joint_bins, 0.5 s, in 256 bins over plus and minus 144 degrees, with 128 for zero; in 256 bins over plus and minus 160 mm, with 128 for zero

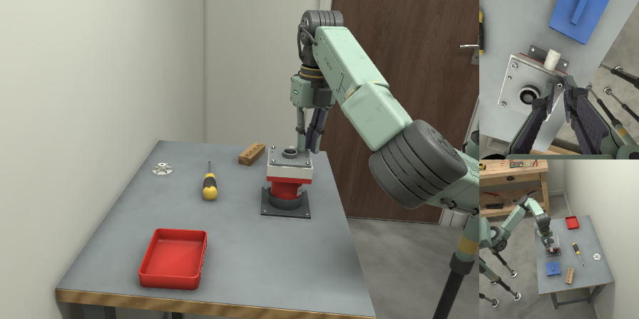R joints -36 111 59 110 58 109 -10, 567 -161 141, 0 0 -100, -97 -25 0, 15. Torso joints 489. Base. Camera 804 616 473, -10 -90 -43, -99 9 4

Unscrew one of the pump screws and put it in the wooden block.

128 129 129 127 128 128 183 31 128 128 128 128
